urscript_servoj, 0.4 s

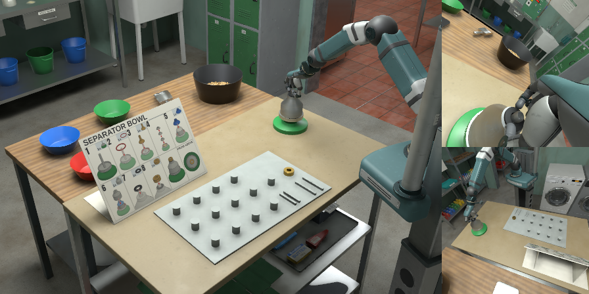R joints -5 47 84 12 6, 737 73 152, 0 6 -100, 100 -1 0, 19, tips 17 23 107, 17 69 108, 6 45 62. Torso joints 755. Base. Camera -883 1121 1158, 76 -34 -55, -41 -91 0
servoj([-0.0806, 0.8167, 1.4688, 0.2106, 0.1077])
rq_move(206)
set_thumb([0.017, 0.023, 0.107])
set_index([0.017, 0.069, 0.108])
set_middle([0.006, 0.045, 0.062])
set_torso([0.755])
set_base([0.000, 0.000, 0.0000])

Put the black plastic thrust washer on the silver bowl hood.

servoj([-0.0808, 0.8173, 1.4692, 0.2082, 0.1074])
rq_move(215)
set_thumb([0.017, 0.023, 0.110])
set_index([0.017, 0.069, 0.113])
set_middle([0.006, 0.043, 0.069])
set_base([0.000, 0.000, -0.0003])
